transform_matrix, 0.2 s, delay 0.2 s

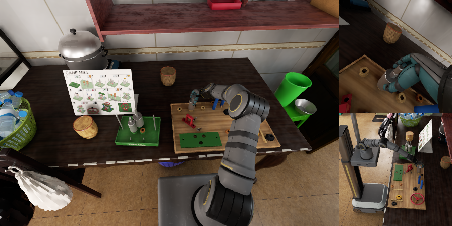R 644 -39 851, -1 26 -97, 100 2 0, 51, tips 13 7 105, 18 71 106, 3 71 106. Base. Camera 15 153 1543, 61 -4 -79, -7 -100 0
matrix: -0.019 1.000 -0.006 0.644 0.965 0.020 0.261 -0.039 0.261 -0.001 -0.965 0.851; gripper: 0.051; thumb: 0.013 0.007 0.105; index: 0.018 0.071 0.106; middle: 0.003 0.071 0.106
base: 0.000 0.000 0.000

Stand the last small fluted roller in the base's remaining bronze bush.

matrix: -0.019 1.000 -0.005 0.644 0.965 0.020 0.260 -0.038 0.260 0.000 -0.966 0.837
